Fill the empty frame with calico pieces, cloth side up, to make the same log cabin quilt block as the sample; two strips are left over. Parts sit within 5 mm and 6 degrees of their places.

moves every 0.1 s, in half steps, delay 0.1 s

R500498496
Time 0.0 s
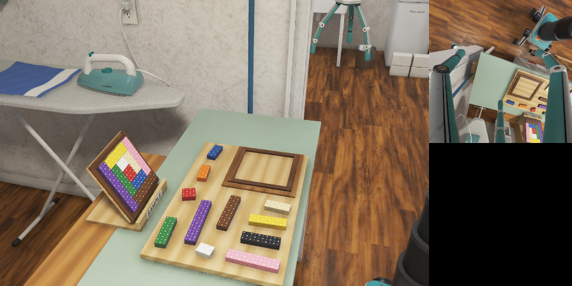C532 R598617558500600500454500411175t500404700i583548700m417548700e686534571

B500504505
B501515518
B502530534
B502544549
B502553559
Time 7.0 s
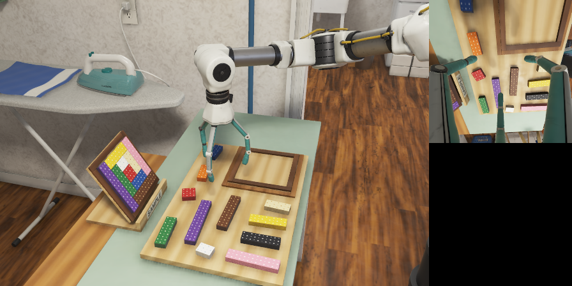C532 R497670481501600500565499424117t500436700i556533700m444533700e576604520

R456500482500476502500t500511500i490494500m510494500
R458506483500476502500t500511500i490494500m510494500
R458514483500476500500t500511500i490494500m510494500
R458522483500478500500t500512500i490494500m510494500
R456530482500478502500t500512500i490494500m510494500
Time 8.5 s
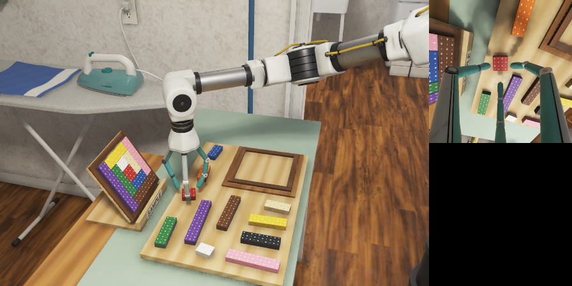C532 R475686474500600500589500454055t500466700i529517700m471517700e559607504

hold
R500500498
R500506498
R500516498
R502522500
R502526500
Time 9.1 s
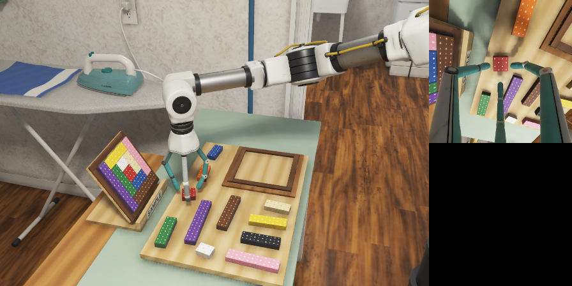C532 R475687474500600500589500454055t500465700i529517700m471517700e559607503

R502524498t500503500i497499500m503499500
R502518496t500508500i495497500m505497500
R502510498t500510500
Rt500505500i495497500m505497500
Rt500499500i499500500m505497500
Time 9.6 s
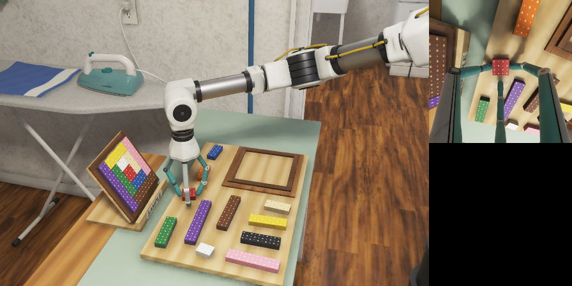C532 R475692474500600500589500454045t500472700i526515700m475514700e559609502

Rt500504499i494496498m504498499
Rm503498498
Rt500507499i495495499m503498499
Ri496494499
R502492496t500505499
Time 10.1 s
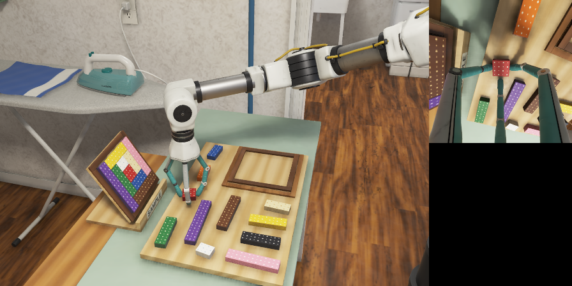C532 R475692474500600500589500454038t500474700i524516699m481511698e559609502

R502486498
R504474499
R510466503
R527460511500504500500
R550460522500508500500
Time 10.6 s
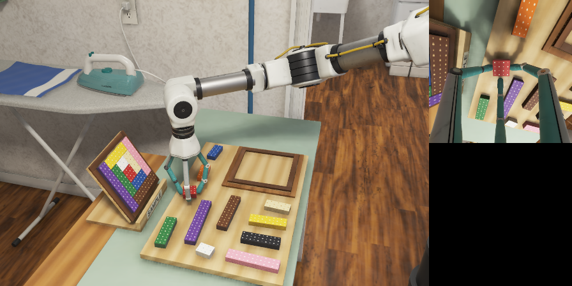C532 R476688474500600500589500454037t500474700i524516700m482510698e561607505

R576464536500512500500
R593470544498516500500
R605480549498518498500
R607488550500518498500
R606494552500518498500i496492499
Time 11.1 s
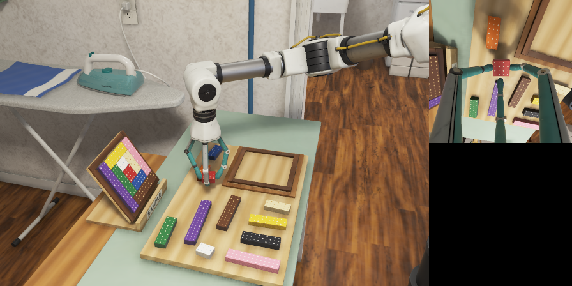C532 R494682484500600500583500445037t500474700i524516700m482510698e578606521

R606496552500518498500
R607498550500518498500
R607500550500518498500
R605502549498518498500
R599506547498518498500
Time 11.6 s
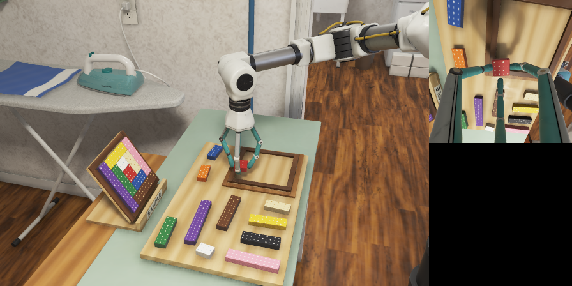C532 R515682495500600500576500435038t500474700i526515700m482510698e596601532

R580506538500514500500
R557506525500510500500i494494498
R532506514
R516504504
R506502501500502498500
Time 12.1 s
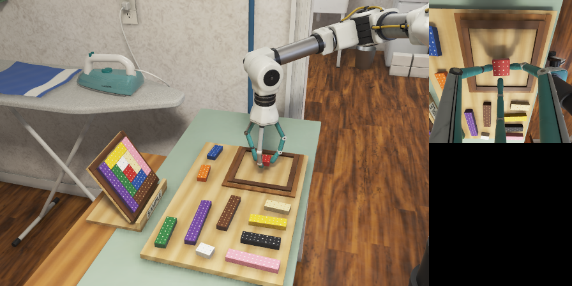C532 R532684503500600500569500427038t500474700i525515700m482510698e611593539

hold
hold
hold
R500504498500502500500
R498510498500504500500
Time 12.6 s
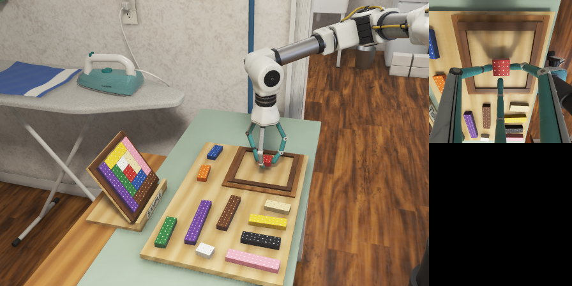C532 R532685503501600500568499426038t500474700i525515700m482510698e611593539

R498518498500504500500
R500520498
R500518498
R500516498
R500512498
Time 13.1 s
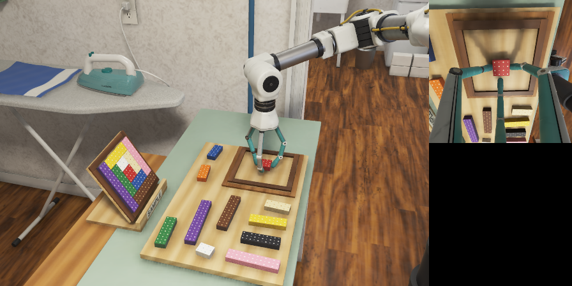C532 R532689503501600500566499425038t500474700i525515700m482510698e610595538

R502508498
hold
hold
hold
Rt500502499i497497499
Rt500501500i500500501
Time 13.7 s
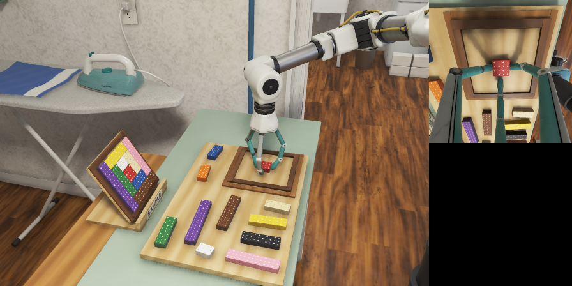C532 R532690503501600500567499425038t500474699i525515700m482510698e610595538

Rt500499500i501500500m499501500
Rt500498500i502500500m498501500
Rt500497500i502501499m497502500
Rt500497500i502501500m497502500
Rt500495500i504502500m492505501
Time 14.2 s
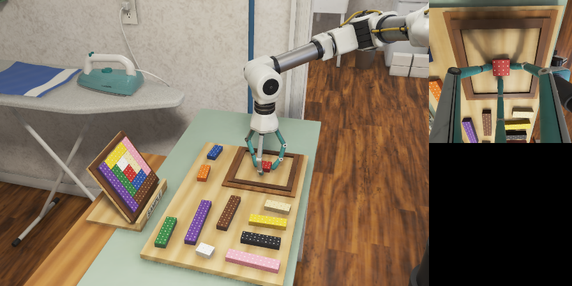C532 R532691503501600500567499425043t500471700i527517700m480512698e610595538

Ri502501500m492505501
Ri501500500
hold
hold
Rm499500500
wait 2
R500492498t500499500m499501500
R500486496
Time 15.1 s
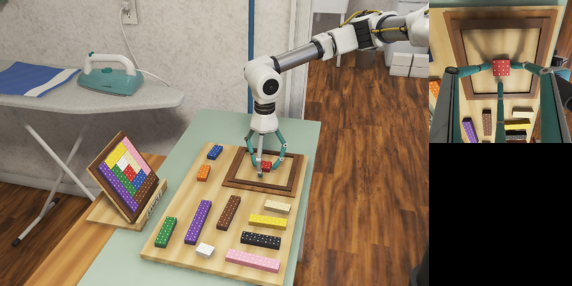C532 R532691503501600500566499425055t500466700i530517700m471516699e610595538

R501476494
R497470490500498500500
R485464472500492498500
R472466448501484494500
R459472422503476492500
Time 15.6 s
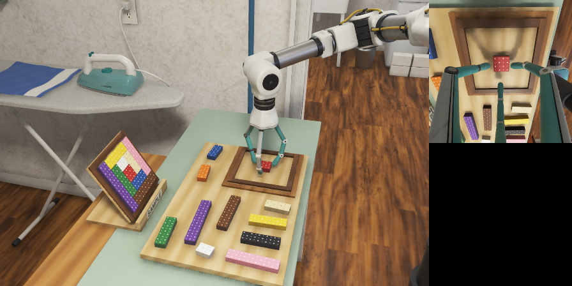C532 R530685500501600500569499427056t500466700i530517700m470517699e607596537

R448480403503470490500
R443488392505466491500
R442494388505464491500
R442496388505464491500
R442496388505464491500
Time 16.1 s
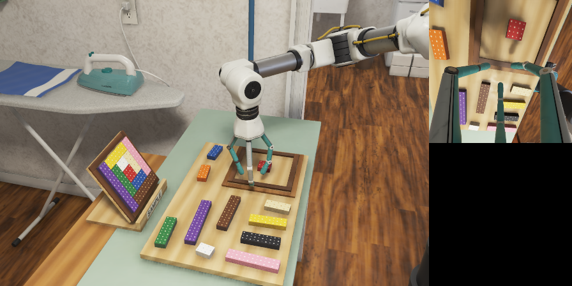C532 R520682481508600503583495444056t500466700i530517700m470517699e589605527

R442496388507464493500
R442498388507464493500
R444498388507464493500
R444498388509464493500
R444498388509464495500
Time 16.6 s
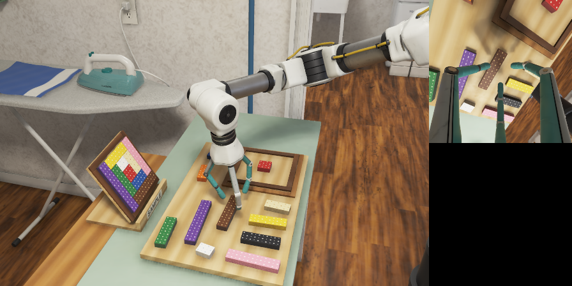C532 R507682457513599510595491469056t500466700i530517700m470517699e565611507

R444500388509464495500e412478394
R445506390509466495500e421472391
R446510397508468497500
R458514416506474497500
R470516438504480499500
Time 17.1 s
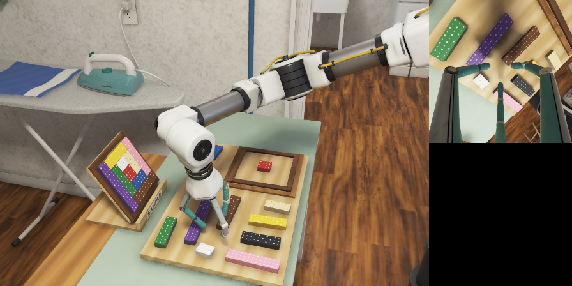C532 R494683433514597521599487495056t500466700i530517700m470517699e545607482

R484514466502488500500
R494508483
R500502496
R502500498
hold
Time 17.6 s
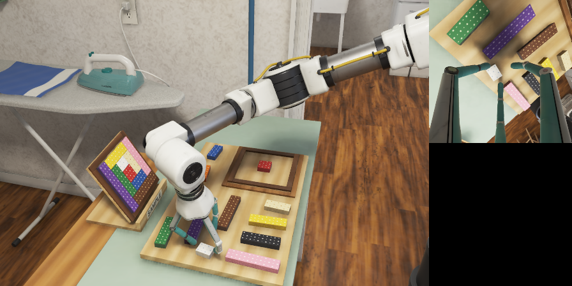C532 R489686425513596524599486504056t500466700i530517700m470517699e542606472

hold
R500504498
R500512500
R500520500
R502522498t500503500i497498500m502499500
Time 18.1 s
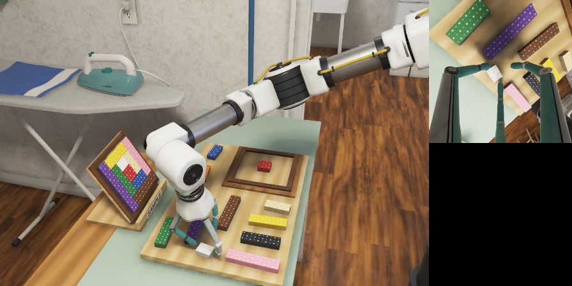C532 R489688425513596524599486504056t500466700i530517700m470517699e542607471

R502518496t500509500i492495500m507496500
R502512498t500502500i497498499m502499500
Rt500505499i494496498m506496499
Rt500501500i496498500m500499500
Rt500504499i495497499m504497499
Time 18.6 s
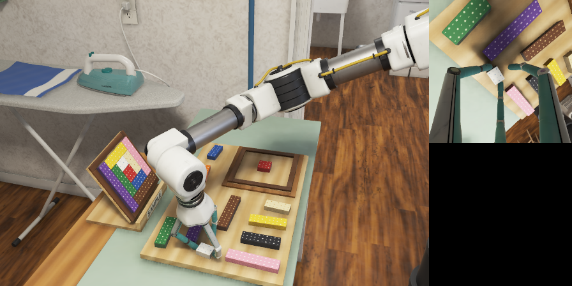C532 R489691425513596524599486504042t500472699i522512699m475515699e542608471

Rt500504499m505497499
Rt500505499i497498499m506496499
hold
R502492496m504495499
R502486498
